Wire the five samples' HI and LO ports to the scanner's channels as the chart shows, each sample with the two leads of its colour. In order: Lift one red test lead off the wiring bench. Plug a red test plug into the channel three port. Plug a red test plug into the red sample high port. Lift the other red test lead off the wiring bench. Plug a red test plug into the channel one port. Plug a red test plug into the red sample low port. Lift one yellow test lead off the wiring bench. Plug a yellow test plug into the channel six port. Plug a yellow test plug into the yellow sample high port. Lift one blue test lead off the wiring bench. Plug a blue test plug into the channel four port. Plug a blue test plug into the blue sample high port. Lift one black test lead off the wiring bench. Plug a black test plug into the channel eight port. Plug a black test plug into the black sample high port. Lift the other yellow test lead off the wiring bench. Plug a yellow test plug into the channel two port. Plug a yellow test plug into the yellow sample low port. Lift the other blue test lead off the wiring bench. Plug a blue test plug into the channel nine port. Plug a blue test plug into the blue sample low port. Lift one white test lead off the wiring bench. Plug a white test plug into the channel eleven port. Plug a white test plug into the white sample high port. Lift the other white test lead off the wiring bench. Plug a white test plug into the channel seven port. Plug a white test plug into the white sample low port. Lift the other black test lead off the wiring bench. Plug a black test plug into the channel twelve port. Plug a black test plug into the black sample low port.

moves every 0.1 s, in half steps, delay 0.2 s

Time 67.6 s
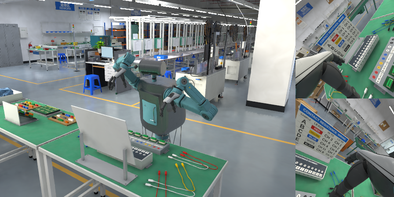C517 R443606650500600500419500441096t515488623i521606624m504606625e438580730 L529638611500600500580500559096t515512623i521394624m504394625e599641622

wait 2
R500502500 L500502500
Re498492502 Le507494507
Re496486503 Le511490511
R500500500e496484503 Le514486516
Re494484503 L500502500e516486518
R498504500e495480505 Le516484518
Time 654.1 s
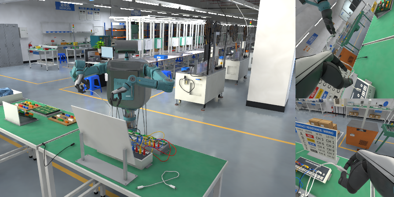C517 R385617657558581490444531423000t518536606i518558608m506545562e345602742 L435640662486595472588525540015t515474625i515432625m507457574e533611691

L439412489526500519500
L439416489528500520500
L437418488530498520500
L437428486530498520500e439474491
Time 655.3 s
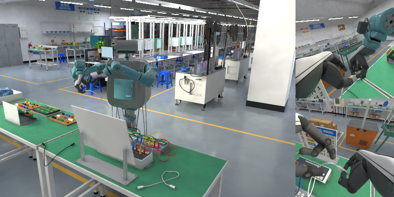C517 R385617657558581490444531423000t518536606i518557608m506545562e345602742 L395602653451584524577528558015t515474625i515432625m507457574e495599685

hold
hold
hold
hold
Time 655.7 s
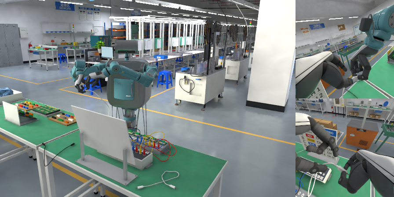C517 R385617657558581490444531423000t518536606i518557608m506545562e345602742 L393602651451584524577528558015t515474625i515432625m507457574e494599685

L494512501506494497500
L485522504515490492500
L481528506517488490500
L483528506515488490500
L485528508511492493500
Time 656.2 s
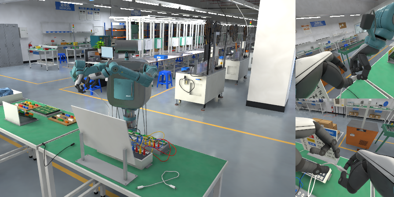C517 R385617657558581490444531423000t518536606i518557608m506545562e345602742 L393604652452584526575525561015t515474625i515432625m507457574e492599685

L487526508
L489522507
L491514505
hold
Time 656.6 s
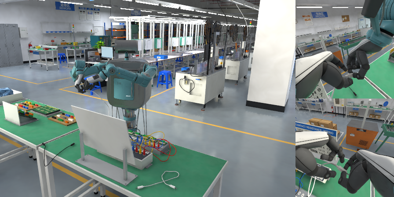C517 R385617657558581490444531423000t518536606i518557608m506545562e345602742 L389610654455584531572514568015t515474625i515432625m507457574e489599686

hold
hold
Lt500494500i500505500
hold
Lt500494500i500505500
